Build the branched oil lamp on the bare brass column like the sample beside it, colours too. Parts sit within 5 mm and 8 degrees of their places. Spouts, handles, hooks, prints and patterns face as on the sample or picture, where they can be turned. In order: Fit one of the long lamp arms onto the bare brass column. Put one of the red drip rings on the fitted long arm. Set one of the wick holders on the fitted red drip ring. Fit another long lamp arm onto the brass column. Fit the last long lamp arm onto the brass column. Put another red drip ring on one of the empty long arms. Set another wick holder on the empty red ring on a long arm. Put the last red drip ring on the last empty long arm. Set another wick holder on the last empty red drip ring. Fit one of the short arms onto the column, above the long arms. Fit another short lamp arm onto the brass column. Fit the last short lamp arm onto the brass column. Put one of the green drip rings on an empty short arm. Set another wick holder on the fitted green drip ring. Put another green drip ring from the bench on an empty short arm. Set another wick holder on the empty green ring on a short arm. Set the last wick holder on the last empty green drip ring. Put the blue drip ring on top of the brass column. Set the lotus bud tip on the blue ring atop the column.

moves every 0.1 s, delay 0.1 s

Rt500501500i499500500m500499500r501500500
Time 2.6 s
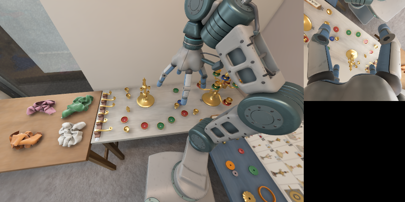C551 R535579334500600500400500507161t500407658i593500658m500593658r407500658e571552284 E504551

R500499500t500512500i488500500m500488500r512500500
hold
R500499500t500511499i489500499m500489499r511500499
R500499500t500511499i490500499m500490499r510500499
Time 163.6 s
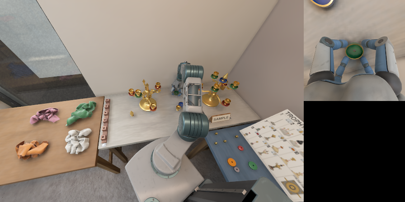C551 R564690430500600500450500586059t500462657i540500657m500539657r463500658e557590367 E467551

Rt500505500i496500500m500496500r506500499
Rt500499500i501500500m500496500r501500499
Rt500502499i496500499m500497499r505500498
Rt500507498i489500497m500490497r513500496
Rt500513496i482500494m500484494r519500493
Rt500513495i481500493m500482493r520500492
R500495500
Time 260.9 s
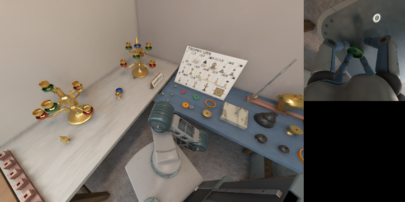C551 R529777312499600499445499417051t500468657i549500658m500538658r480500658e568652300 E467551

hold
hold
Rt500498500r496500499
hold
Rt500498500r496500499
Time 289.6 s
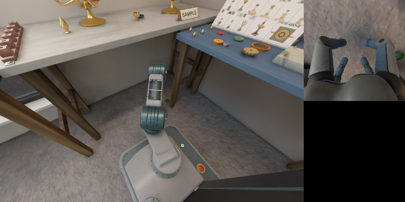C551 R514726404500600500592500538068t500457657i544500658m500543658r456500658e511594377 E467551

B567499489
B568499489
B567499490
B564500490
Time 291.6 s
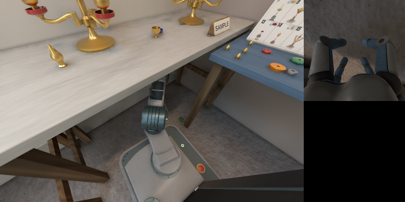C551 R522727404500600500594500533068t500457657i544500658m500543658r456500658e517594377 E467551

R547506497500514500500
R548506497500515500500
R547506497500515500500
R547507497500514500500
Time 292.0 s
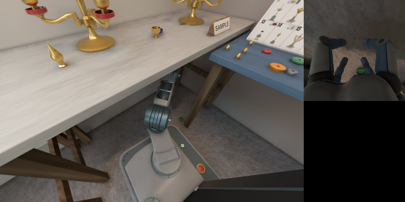C551 R542729402500600500599500513068t500457657i544500658m500543658r456500658e533597377 E467551

R546506497501512499500
R540505497501510499500
R531504498500507500500
R520503499500504500500
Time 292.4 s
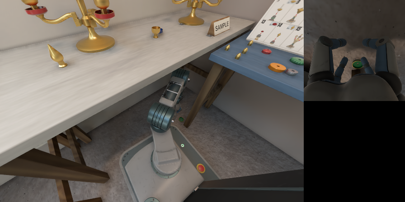C551 R561732401500600500600500495068t500457657i544500658m500543658r456500658e546601375 E467551

R510501499
R504500500
hold
hold
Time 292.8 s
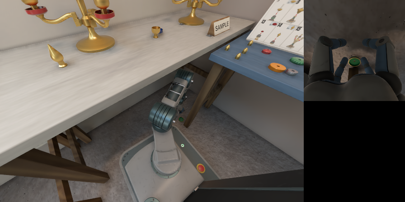C551 R567733400500600500600500491068t500457657i544500658m500543658r456500658e551602374 E467551

hold
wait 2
Re494503496
Re490506493
Re488509492
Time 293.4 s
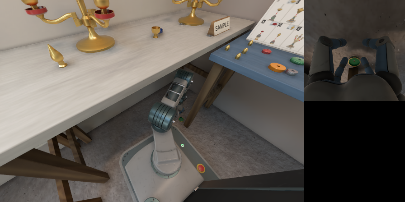C551 R567733400500600500600500491068t500457657i544500658m500543658r456500658e550603373 E467551

Re488508491
Re488508491
hold
hold
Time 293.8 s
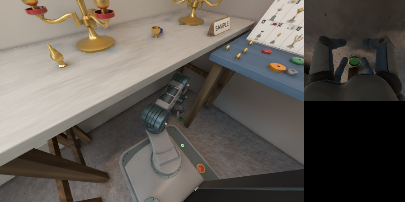C551 R567733400500600500600500492068t500457657i544500658m500543658r456500658e545606369 E467551

hold
hold
R504501495500501500500t500498500i502500500m500502500r498500500
R508502490
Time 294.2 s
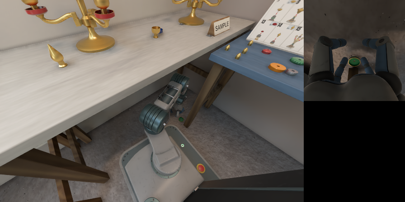C551 R567733400500600500600500492068t500457657i544500658m500543658r456500658e544607369 E467551

R512503487500502500500m500502500
R513504486499502499500
R514504484e508502493
R513504484499501499500e506504492
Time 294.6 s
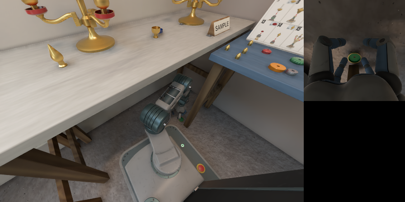C551 R572734394501600499599499489072t500455657i545500658m500545658r455500658e548607367 E467551

R511503486498501499500e505503495
R510503488498502499500e506501497
R508503491499501499500
R505502495
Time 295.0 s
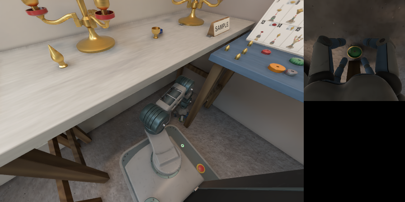C551 R576736389502600497599498487072t500455657i545500658m500545658r455500658e550608365 E467551

R502500498
R500500499
hold
hold
hold
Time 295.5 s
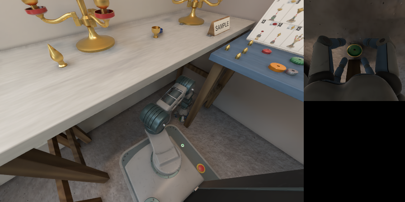C551 R577736388502600497599497487072t500455657i545500658m500545658r455500658e551608364 E467551

R502503497
R504506494
R505509494
R504510496
R502511497
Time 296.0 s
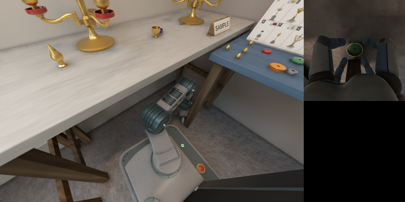C551 R579738386502600497599497487072t500455657i545500658m500545658r455500658e553609364 E467551

R501510498
hold
R500502500
hold
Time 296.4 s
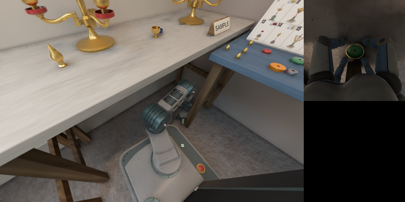C551 R579742385502600497599498487072t500455657i545500658m500545658r455500658e554613364 E467551

hold
hold
R501500501
R501500501501500500500
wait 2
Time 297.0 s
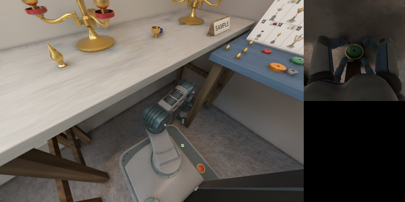C551 R580742385502600498599498487072t500455657i545500658m500545658r455500658e554613364 E467551

R500500500500500501500
hold
hold
Rt500505500i495500500m500495500r506500500
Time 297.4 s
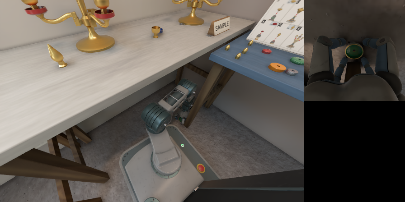C551 R580742385501600498599498487072t500455657i545500658m500545658r455500658e555613364 E467551

hold
Rt500505500i495500500m500495500
Rt500505500i495500500m500494500r506500500
Rt500505500i495500500m500495500r505500500
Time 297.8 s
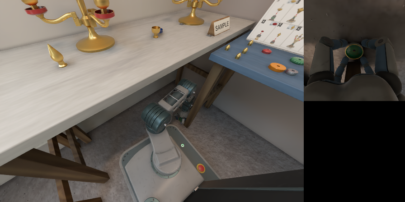C551 R580742385501600498599498487061t500460657i540500658m500540658r460500658e555613364 E467551

Rt500505500i495500500m500495500r505500500
Rt500505500i495500500m500495500r506500500
Rt500499500i495500500m500498500r501500500
Rt500502499i496500498m500495498r505500498
Rt500507497i489500496m500488496r512500496
Rt500513496i483500493m500482493r519500493
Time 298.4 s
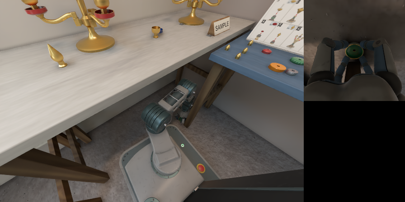C551 R580742385501600498599498487052t500464657i535500658m500535658r465500658e555613364 E467551

Rt500513496i481500493m500481493r520500493
Rt500512496
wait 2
R499496501
R497492503
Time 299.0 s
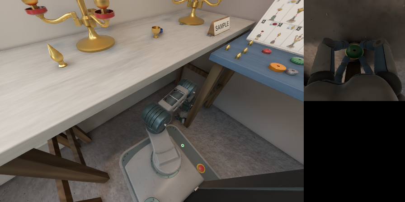C551 R579742385501600498599498487049t500466657i534500657m500534657r466500658e555613363 E467551

R494489507501499501500
R491489511501498501500
R490490513501498501500
R489493512501498501500
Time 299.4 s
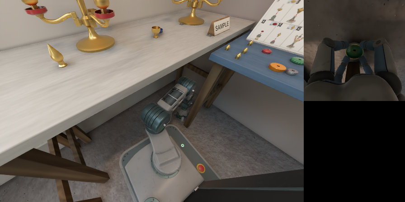C551 R577738389501600499599499489049t500466657i534500657m500534657r466500658e553610364 E467551

R493496508
R496497505500499500500
hold
hold
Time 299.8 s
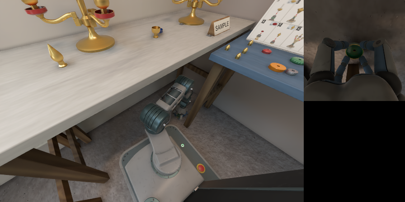C551 R574736392500600500600500491049t500466657i534500657m500534657r466500658e550608365 E467551

R500500500
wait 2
R492500501500499500500
R482499501500497500500
R471498501500494500500
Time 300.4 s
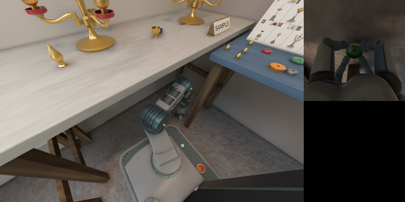C551 R571736392500600500600500492049t500466657i534500657m500534657r466500658e549608366 E467551

R465498501500491500500
R461499502500490500500
R460499502500489500500
R460498502500488500500
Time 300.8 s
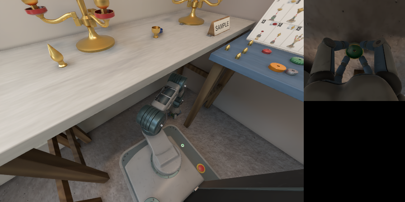C551 R557736393500600500600500505049t500466657i534500657m500534657r466500658e540605367 E467551

R460498502500487500500
R460498503500487500500
R459499502499487500500
R460498502499487500500
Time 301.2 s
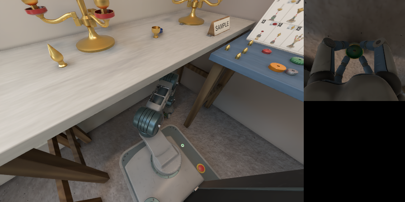C551 R539735394500600500597500524049t500466657i534500657m500534657r466500658e528603369 E467551

R461498502500486501500
R461498502500486501500
R460498502500487500500
R459498502500488500500
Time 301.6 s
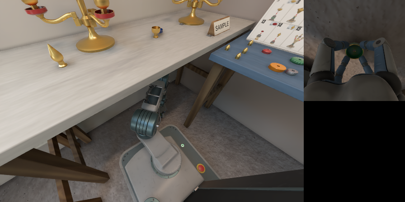C551 R522734395500600500590500543049t500466657i534500657m500534657r466500658e516602371 E467551

R460499502500488500500
R461499502500489500500
R461498502500490500500
R467498502500492501500
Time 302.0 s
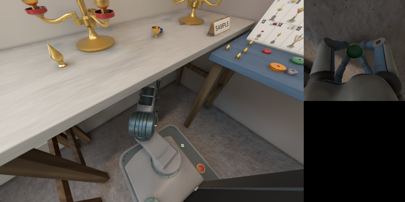C551 R505734396501600500582500558049t500466657i534500657m500534657r466500658e503601371 E467551

R474499502500494501500
R484499501
R491499501500499500500
hold
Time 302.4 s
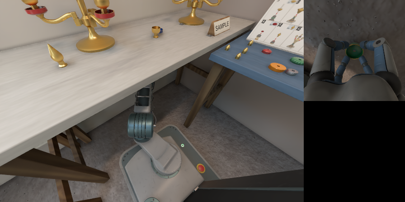C551 R496733397500600500577500563049t500466657i534500657m500534657r466500658e494601370 E467551

R499500500
hold
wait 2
B498500500
B492500501
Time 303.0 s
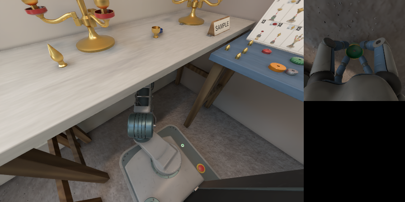C551 R495733397500600500577500564049t500466657i534500657m500534657r466500658e494601370 E467551

B482500503
B473500505
B464500508
B457499509
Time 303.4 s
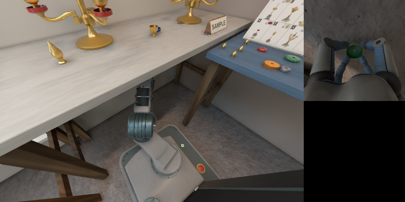C551 R495733397500600499577500564049t500466657i534500657m500534657r466500658e494601370 E467551

Rt500511497r520500492 B450499510
B444499509
B439499508
B435499510
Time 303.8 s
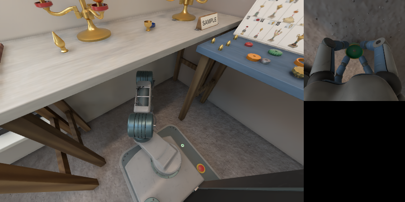C551 R495733397500600500577500564049t500466657i534500657m500534657r466500658e494601370 E467551

B433499510
B432499510
B433499510
B435499510
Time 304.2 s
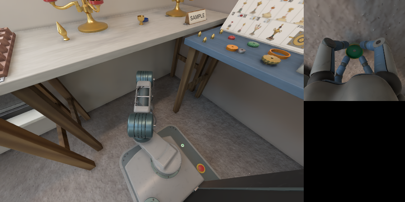C551 R495733397500600500577500564049t500466657i534500657m500534657r466500658e494601370 E467551

B438500509
B441500508
B447500509
B454499510
